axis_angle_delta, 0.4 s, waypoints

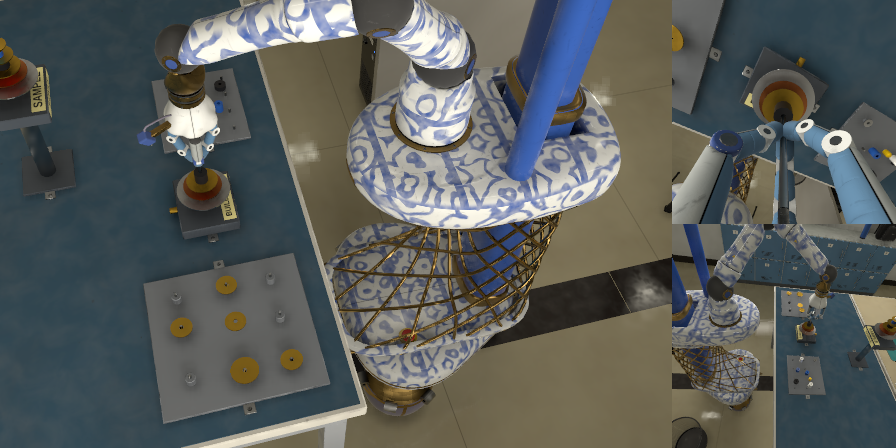R 511 16 957, 1 0 -100, 0 -100 0, 0, tips 0 -8 146, 7 3 146, -7 5 146. Base. Camera 525 939 2028, -17 -55 -82, -97 25 3

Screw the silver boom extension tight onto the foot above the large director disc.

position: -0.1 0.0 0.1; rotation: 0.01 0.00 -1.00 51.6; gripper: 0.0; thumb: 0.1 1.1 -0.6; index: -1.5 -0.2 -0.9; middle: 1.0 -1.1 -0.7
base: 0.0 0.0 0.0
